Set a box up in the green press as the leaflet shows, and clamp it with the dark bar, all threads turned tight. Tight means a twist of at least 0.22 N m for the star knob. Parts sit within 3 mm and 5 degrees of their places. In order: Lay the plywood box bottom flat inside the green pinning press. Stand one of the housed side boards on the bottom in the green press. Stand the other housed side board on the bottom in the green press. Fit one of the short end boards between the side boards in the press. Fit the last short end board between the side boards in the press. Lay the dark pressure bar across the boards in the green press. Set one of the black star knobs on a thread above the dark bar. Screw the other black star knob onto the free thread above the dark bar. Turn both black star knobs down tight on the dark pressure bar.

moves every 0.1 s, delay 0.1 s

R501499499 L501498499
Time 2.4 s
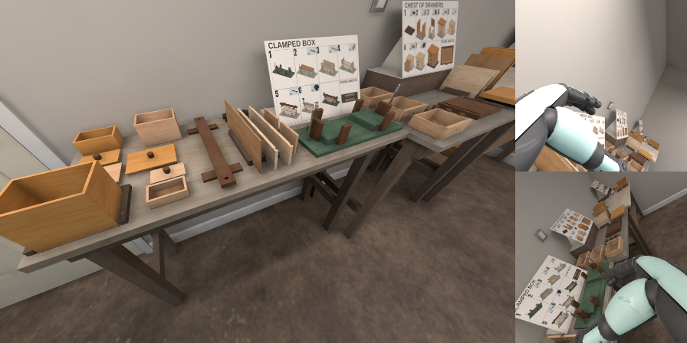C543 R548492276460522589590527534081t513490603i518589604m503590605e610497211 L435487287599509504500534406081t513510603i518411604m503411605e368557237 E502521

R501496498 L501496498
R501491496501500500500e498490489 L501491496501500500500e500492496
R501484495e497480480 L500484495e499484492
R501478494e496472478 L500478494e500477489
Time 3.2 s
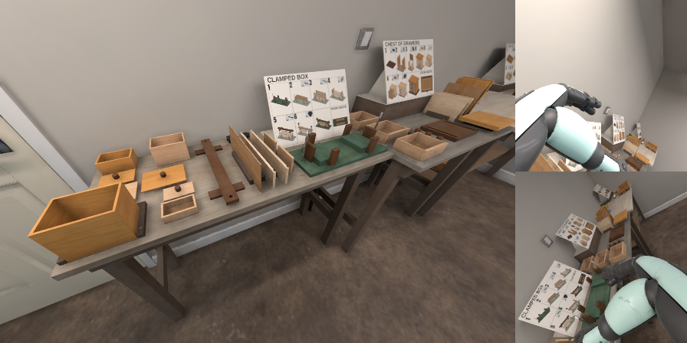C539 R548494284460521589590526534081t513490603i518589604m503590605e608499209 L435490295600509503500535406081t513510603i518411604m503411605e368560242 E502521

R501479499e495472486 L500479499e500477492
R501479499e495472487 L500479499501500500500e500477493
R501481499e495472488 L501480499e501478494
R501481499e495472489 L501480499e501477494
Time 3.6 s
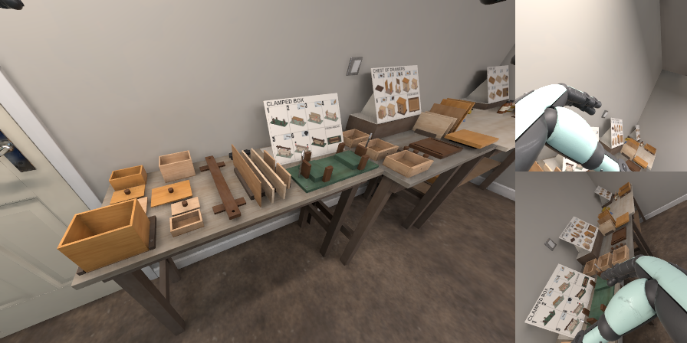C535 R548499293460522589590526534081t513490603i518589604m503590605e605498209 L435494303600509503500535406081t513510603i518411604m503411605e369561246 E502521

R501479499e495472489 L501479500e501476494
R501479499e494472489 L501479500e501477495
R501479500e493472489 L501479500e501476495
R501480500e493473490 L501480500e501477495
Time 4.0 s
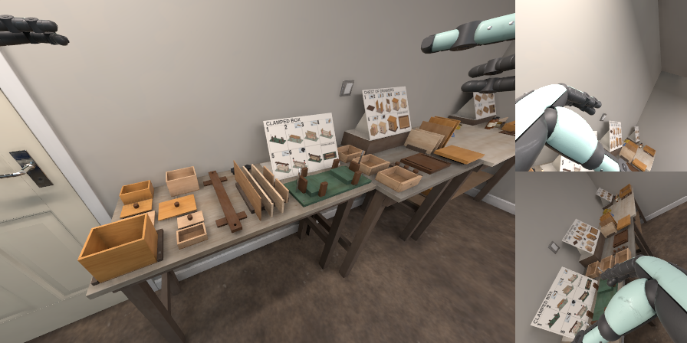C532 R548502300460522589590527534081t513490603i518589604m503590605e603497211 L436498311600509503500535406081t513510603i518411604m503411605e369562251 E502521

R501481500e494474491 L501481500499499500500e501478496
R502481500e493474491 L501480500e501478497
R502480500e492473490 L501479500e501477497
R501482500e493473493 L501482501e501479497
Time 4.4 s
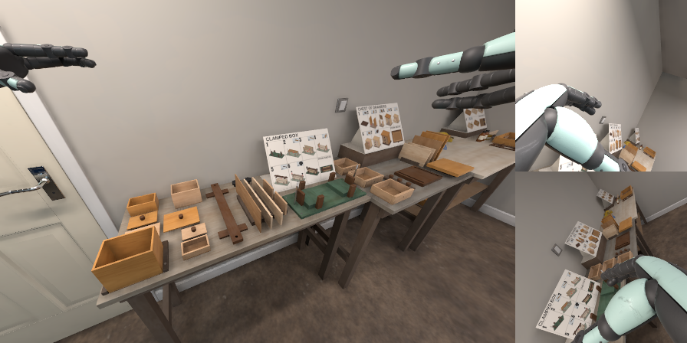C529 R549505307460522589590526534081t513490603i518589604m503590605e600497213 L436500317600509504500535406081t513510603i518411604m503411605e370564255 E502521

R501487500499500501500e496476497 L501487501e501484496
R501493501e498485500 L501493501499500501500
Re500495502 L501498501
R501499500
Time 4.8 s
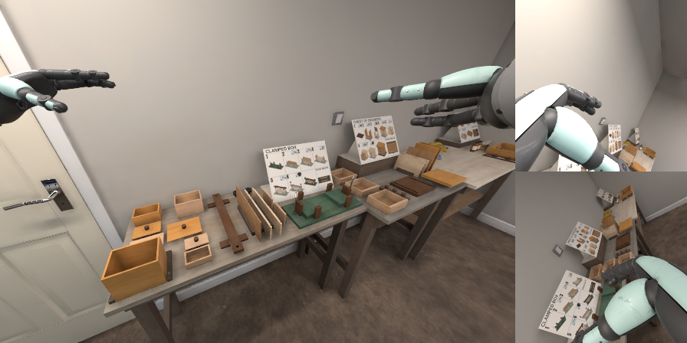C527 R549509311460522589590527533081t513490603i518589604m503590605e599497216 L436504322599509504500534406081t513510603i518411604m503411605e371566258 E502521

hold
hold
hold
R501498497
